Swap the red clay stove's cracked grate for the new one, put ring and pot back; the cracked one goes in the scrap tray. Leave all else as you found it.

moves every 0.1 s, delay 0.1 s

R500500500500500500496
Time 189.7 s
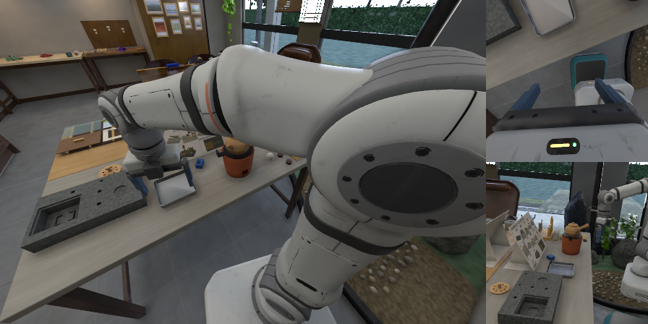C544 R445590322500600500597500524110e521515271

R505500506500498500500
R512499514501495500489
R522499527501491501500
R531498537502488501493
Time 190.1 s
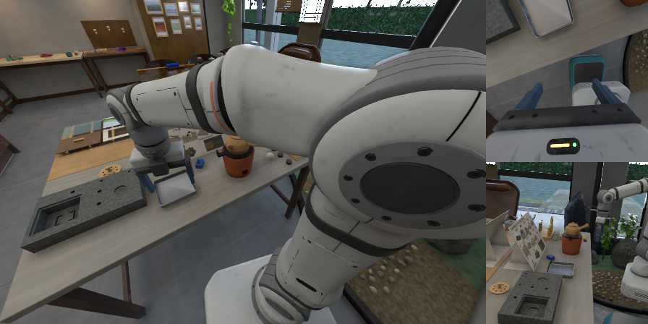C544 R448590325500600501596500528098e522515271

R537498544502486501500
R539498546503485501492
R539499547503484501500
R539499547503484501493
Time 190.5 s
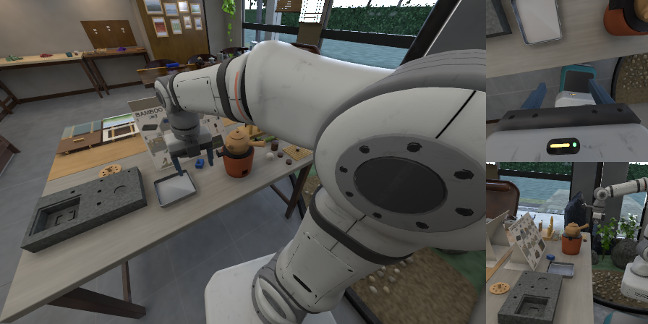C544 R464589344497600503587501549084e523515270

R539499547503485501500
R539498547503485501492
R539498547503484501500
R538499547502484501493
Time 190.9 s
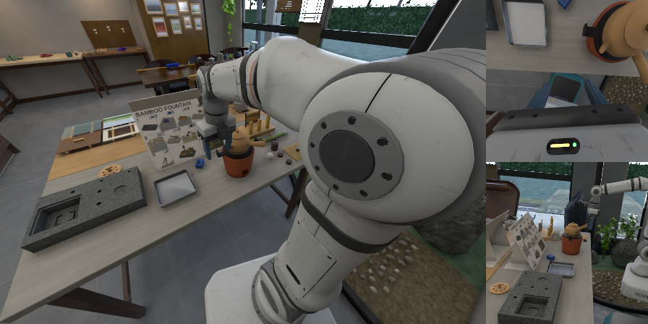C544 R480589362494600506575501567069e521515275

R538500547502484501500
R539501547502485501493
R538502546503485502500
R537503545502485502497
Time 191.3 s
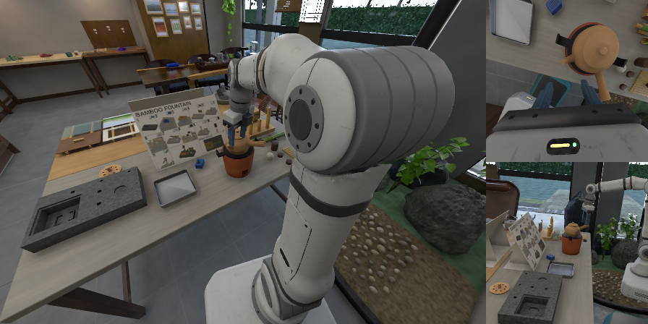C544 R496589380490599506559501581055e519516286

R531505538502487501500
R523507528501491500500
R513506515501495500500
hold
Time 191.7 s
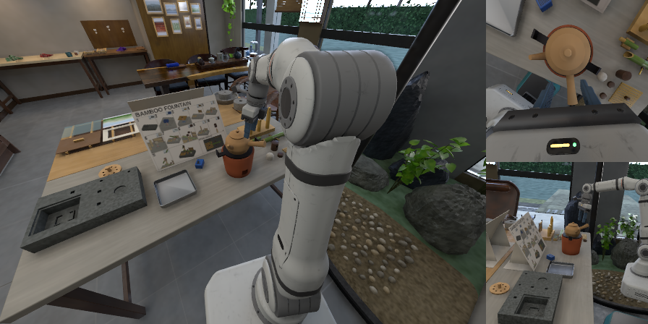C544 R506591391488599506547501588052e520518295

R501501501
hold
hold
R500509500500500500496
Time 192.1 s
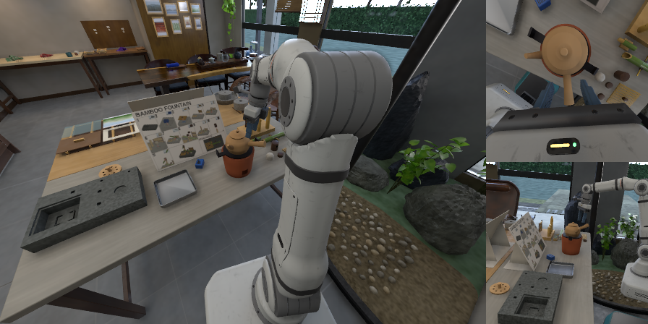C544 R507592392488599506547500588052e520518297

R500519499500500500494
R500530499
R500535499
R500535499
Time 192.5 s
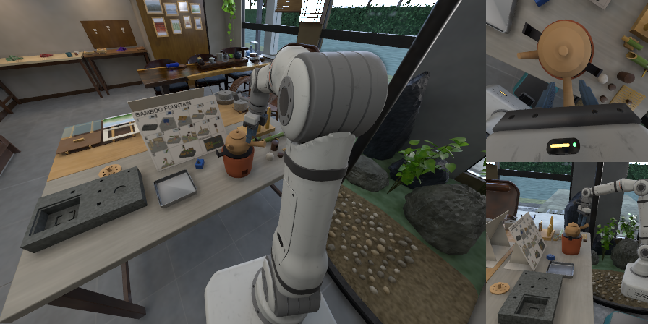C544 R507602392488599506547500588046e520519299

R500531499
R500523500
R500516500
R501507500
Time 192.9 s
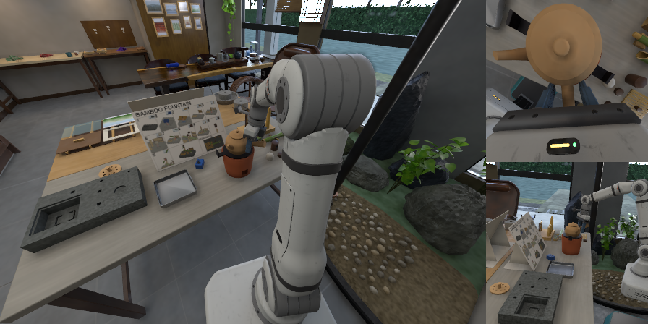C544 R506612392488599506547500588046e520520301

hold
hold
R500500500500500500460
R500500500500500500460
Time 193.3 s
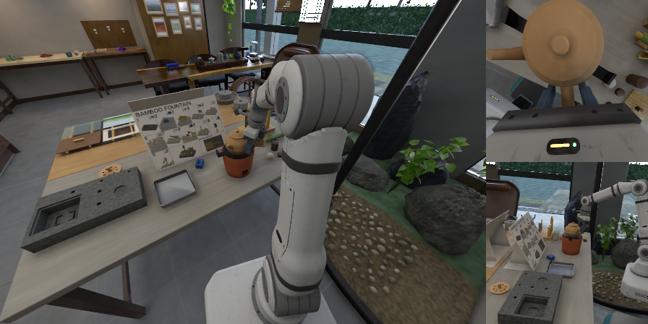C544 R507613392488599506547500588046e520520302

R500500500500500500460
R500499500500500500461
hold
hold
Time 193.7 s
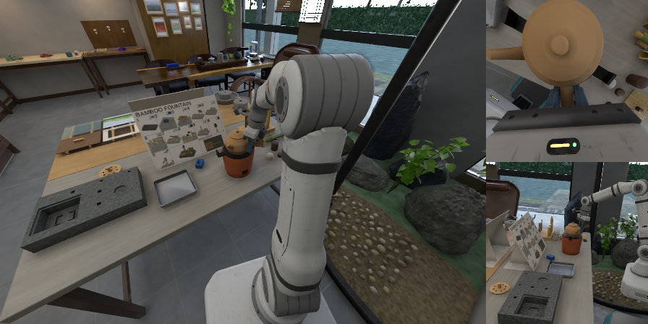C544 R507613392488599506547500588023e520520302

R500498500
R500493500
R500486500
R499480500501500501500
R499479500
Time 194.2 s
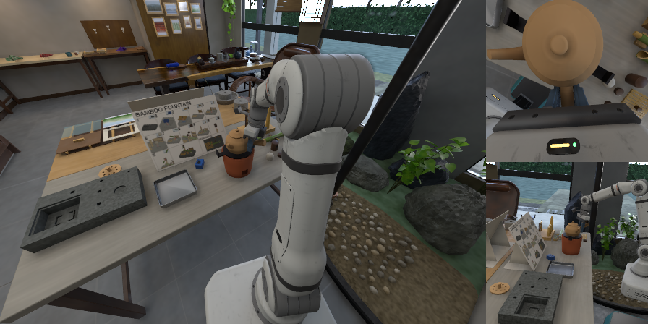C544 R507610392489599506547500588023e520520300

R500485500
hold
hold
hold
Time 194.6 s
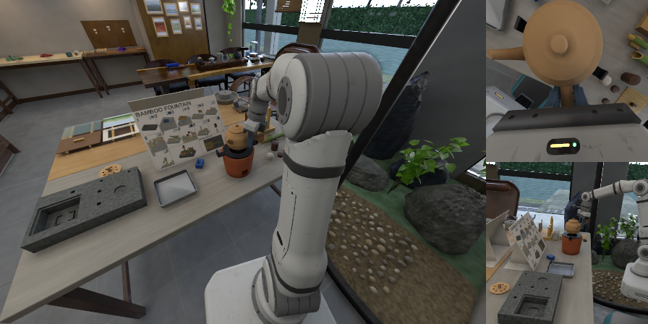C544 R507605392488599506547500588023e520519299

hold
R505491499
R513483498
R529482496
R544489494
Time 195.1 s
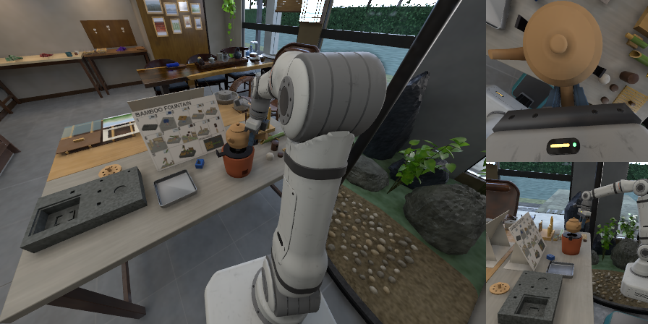C544 R510601391488599506547500588023e522519297

R555498494
R558504493
R555510493
R549516494
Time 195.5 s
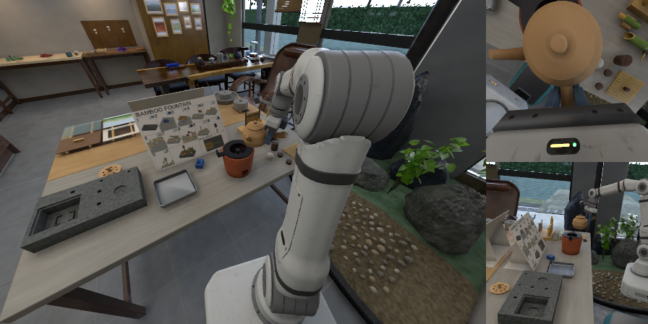C544 R528601389488599506547500588023e525518296

R535530496
R521545498
R509556499
R503558500
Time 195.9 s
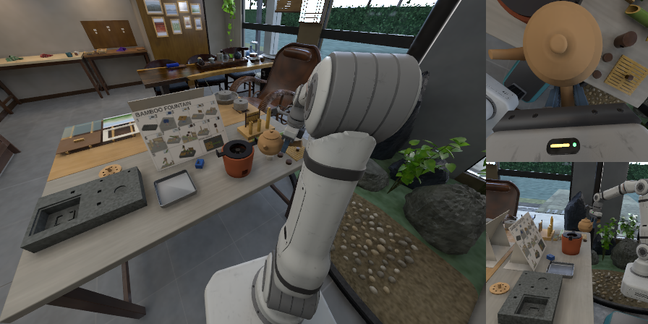C544 R544615387488599506547500588023e530520301

R500557500
R499552500
R500542499
R500530499
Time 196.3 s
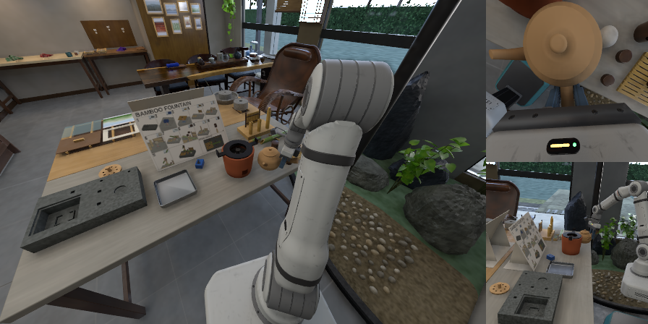C544 R544638387488599506547500588023e533524311

R500518499
R500511500500500500523
R500505500500500500500
hold
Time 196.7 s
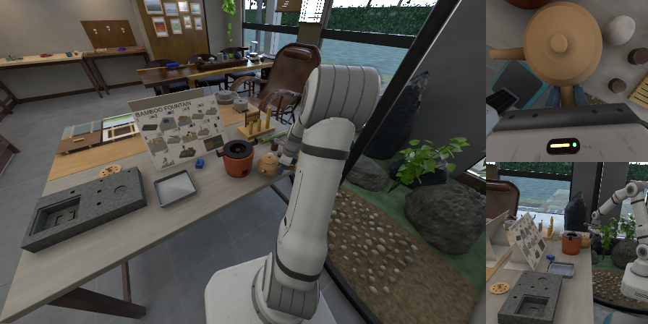C544 R544645387488599506547500588025e534526315

hold
hold
hold
hold
hold
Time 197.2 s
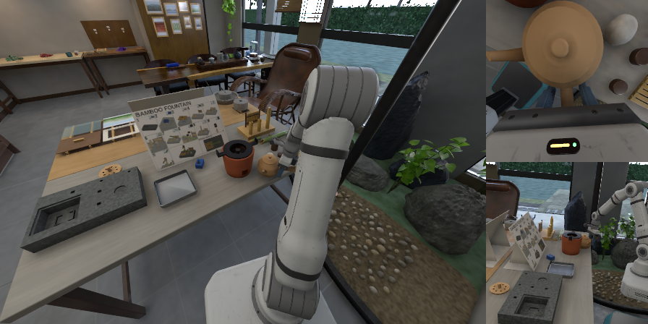C544 R544645387488599506547500588046e534526315

R500489500
R500476500
R500460500
R499452500500500500503
R495449503500502500500
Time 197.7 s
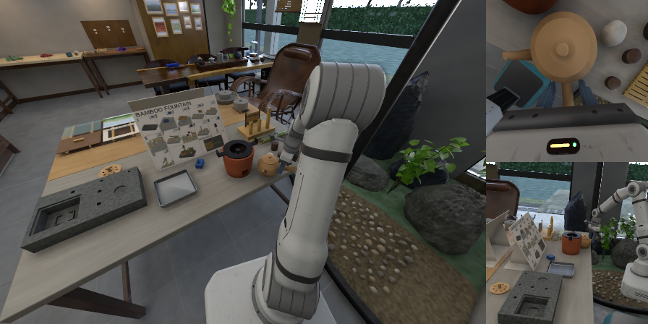C544 R544637387488599507547500588046e532524310

R489453506499505499510
R479464512498510498500
R469474517498515498509
R463480521498518497500
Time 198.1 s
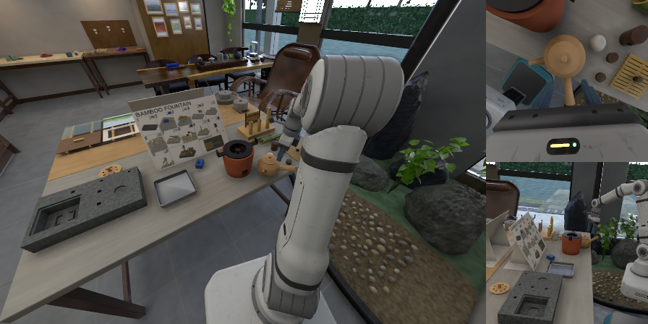C544 R540618389490599506553500585056e529521303

R461481522497519497508
R460480522497519497500
R461480522497519497508
R461481521497519497500
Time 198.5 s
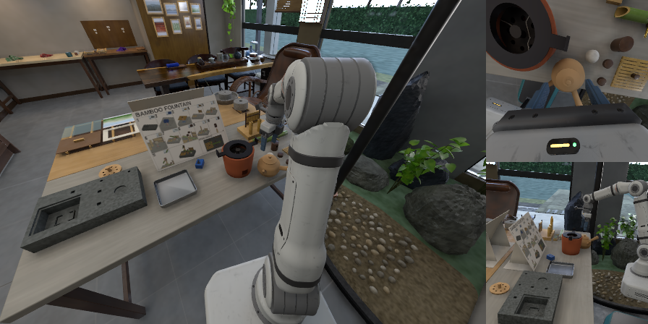C544 R525610398496600504572500569072e524522307

R463482519497518498503
R471486515498514499500
R480489511498510500500
R490494506499505500500
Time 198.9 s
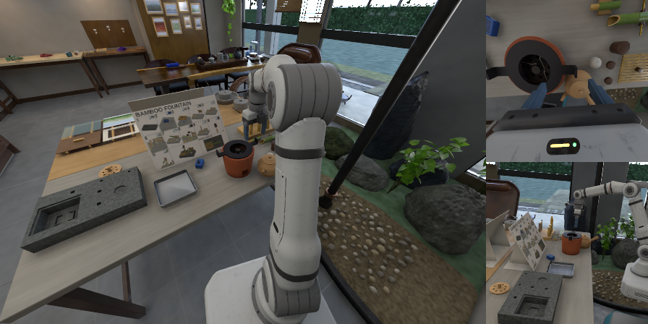C544 R510603406500600501588500548083e518526316

hold
R500500499
hold
hold
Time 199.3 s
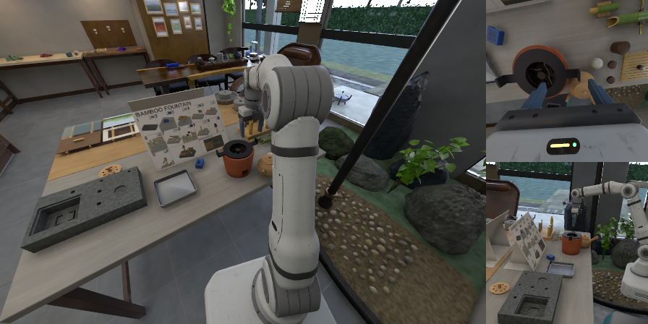C544 R508602407500600500589500546083e517526316

R500511500
R500523500
R500534500
R500536500
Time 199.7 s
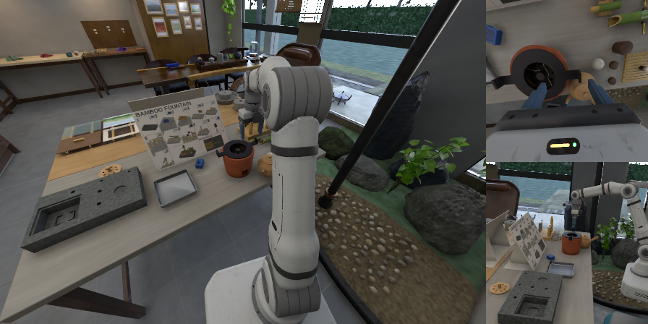C544 R508606407500600500589500546083e517526317

R500530500
R500520500
R500510500
hold
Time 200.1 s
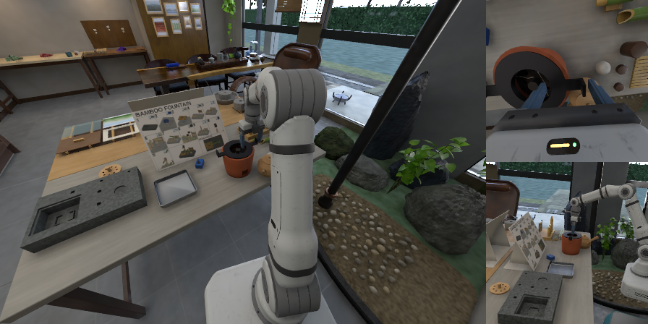C544 R508618407500600500589500546083e517528320

R500500500
R500499499500500500460
R500499499500500500460
R500500500500500500460
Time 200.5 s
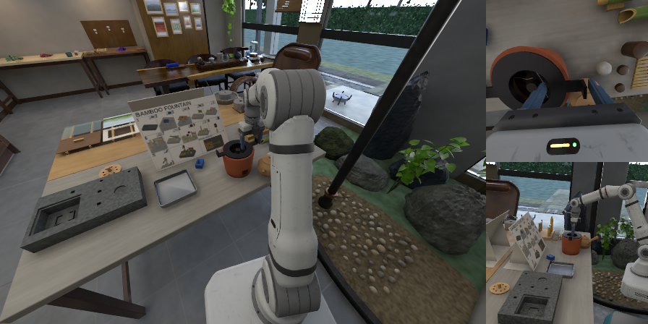C544 R508619407500600500589500546083e517528320

hold
R500500500500500500460
R500500500500500500460
R500498500500500500490
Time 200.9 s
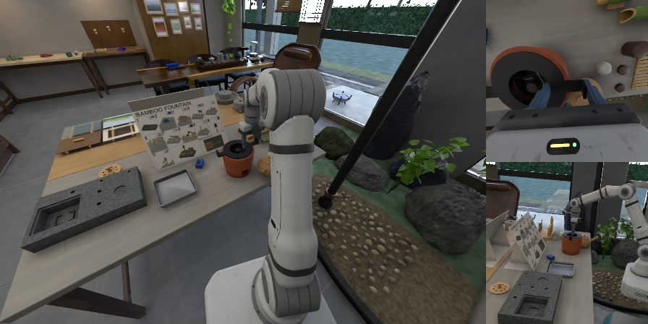C544 R508619407500600500589500546065e517528320

R500493500500500500490
R500486500500500500490
R500480499
R500479499
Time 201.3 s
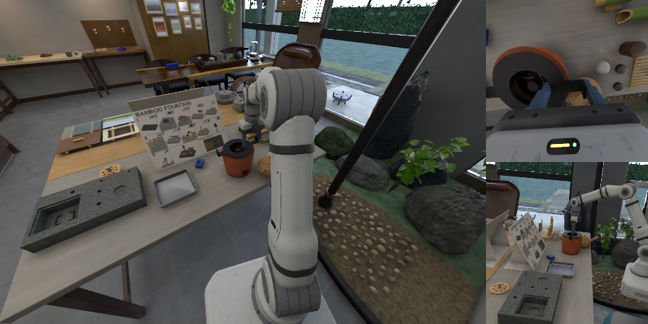C544 R508616407501600500589499546065e517528320

R500484500
R500491500
hold
hold
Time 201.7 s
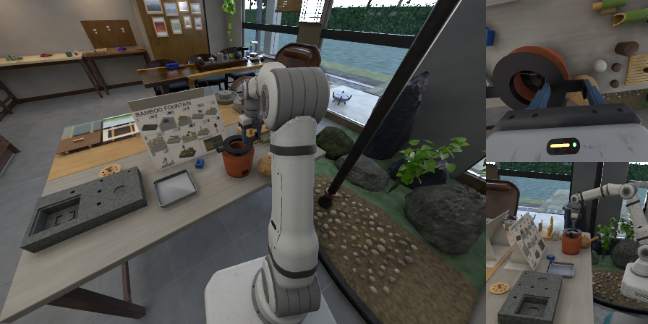C544 R509611407501600501589499546065e517527318

R500498499499500502500
hold
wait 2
R493490494
R486484488
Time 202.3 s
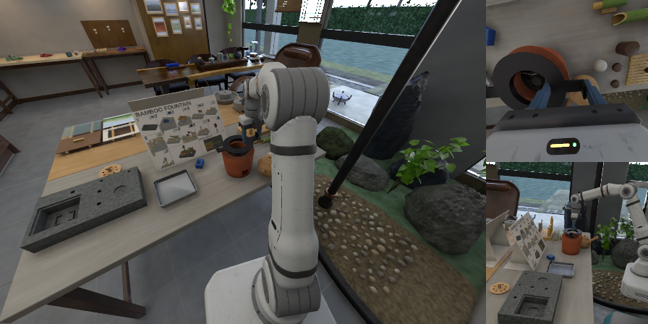C544 R509611407500600500589500546065e517527317

R473484476
R462492468
R455499462
R454503460
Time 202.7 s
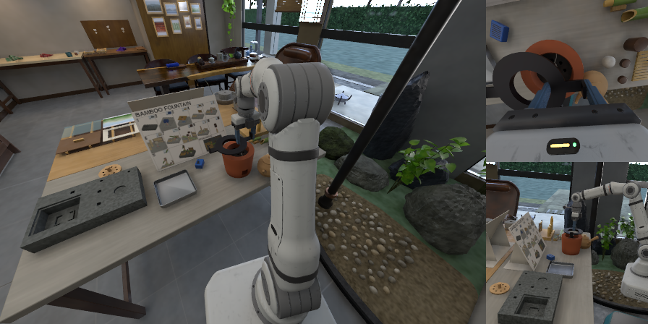C544 R496607398501600501589499546065e514523308

R455507460
R455508461
R455510461
R456511461
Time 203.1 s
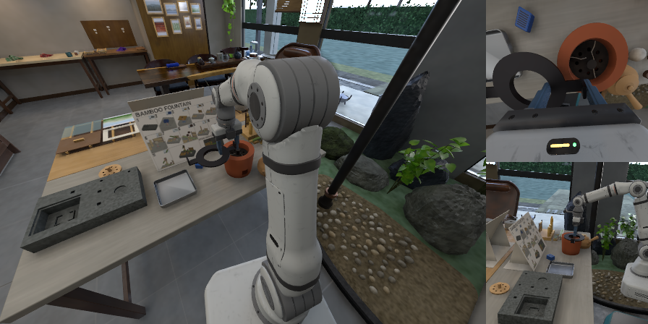C544 R480610385501600501589499546065e511521302

R456512461
R455512462
R455512462
R455513461
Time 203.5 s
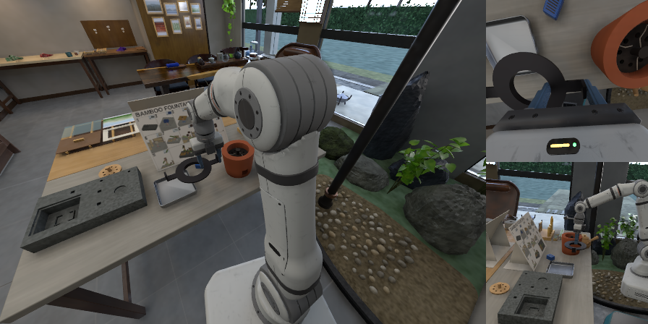C544 R460616368501600501589499546065e505520296

R455513462
R455513462
R455513462499501502500
R456513461
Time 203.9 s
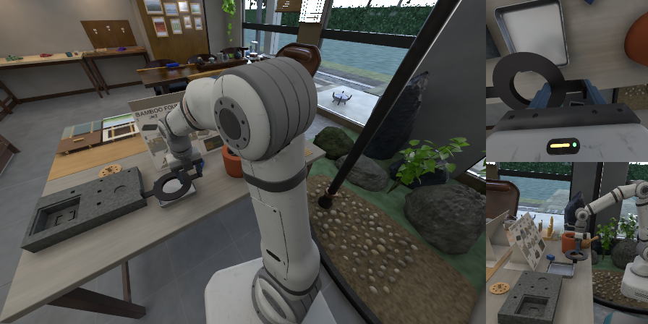C544 R444621355501600501589499546065e500520294

R455514462
R455514462
R456517463
R459520466
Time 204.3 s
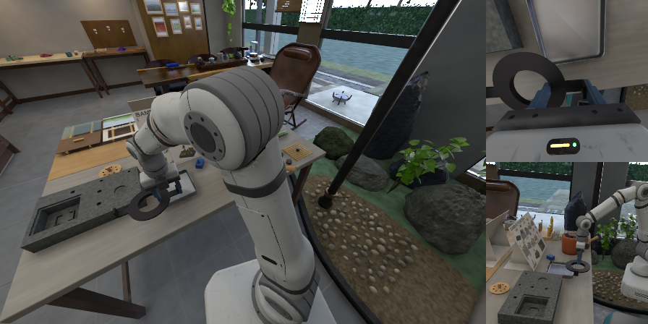C544 R426628340500600501589499545065e491522293

R470528475
R481535485
R492536494
R497531499
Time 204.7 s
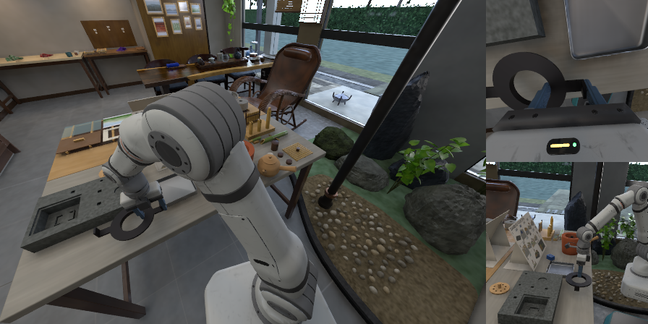C544 R413641329500600500589500545065e478528294

R500521500
R500513500500500500518
hold
hold
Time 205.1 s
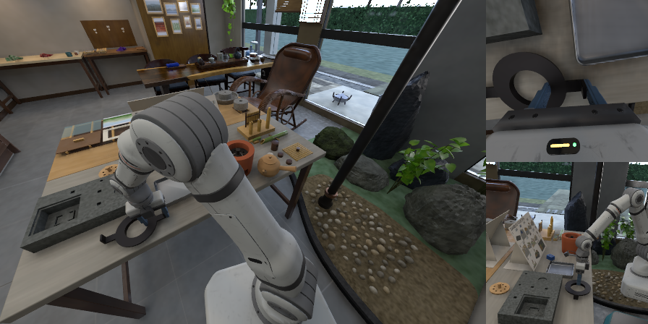C544 R413649329501600500589499545065e475530296

R500499500
hold
hold
hold
